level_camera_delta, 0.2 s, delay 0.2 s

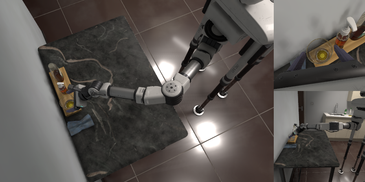R -340 1261 392, -74 67 -8, -10 1 100, 95. Base. Camera 2102, 2 94 34, 100 -2 0

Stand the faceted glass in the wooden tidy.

R553445510500500500500
